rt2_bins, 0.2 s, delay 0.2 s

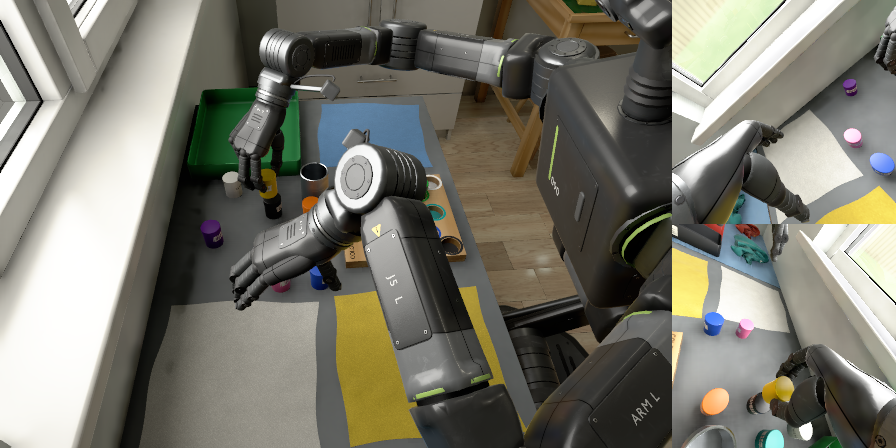R 593 -143 107, 0 0 -100, 56 83 0, 28, tips 16 24 124, 24 67 125, 6 67 125, -10 42 56, -22 42 51. L 529 144 177, 0 0 -100, -100 0 0, 96, tips 15 12 123, 21 -106 124, 4 -106 125, -13 -107 122, -28 -104 102. Base. Camera 476 502 687, -1 -67 -74, -100 1 0

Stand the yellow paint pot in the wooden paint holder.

0 97 129 129 128 128 139 221 128 128 128 128 127 128 128 128 128 128 128 128 128 128 128 128 128 128 128 128 128 0 128 128 128 128 128 128 128 128 128 128 128 128 128 128 128 128 128 128
